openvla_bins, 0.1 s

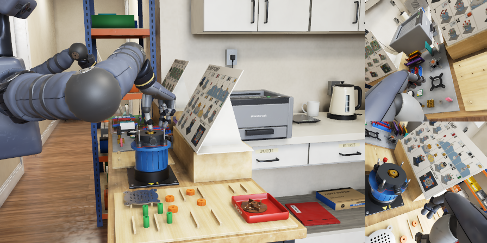R -74 9 1032, 1 98 20, 63 -16 76, 36, tips 15 21 125, 23 72 126, 6 71 125, -10 40 66, -21 39 59. L -318 -99 1527, 1 98 20, -85 12 -52, 96, tips 15 12 123, 21 -106 124, 4 -106 125, -13 -107 122, -28 -104 102. Base. Camera 446, -1 -98 -20

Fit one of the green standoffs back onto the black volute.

133 139 110 128 109 123 80 128 130 128 128 127 128 128 126 128 128 128 128 128 128 128 128 128 128 128 128 128 255 128 128 128 128 128 128 128 128 128 128 128 128 128 128 128 128 128 128
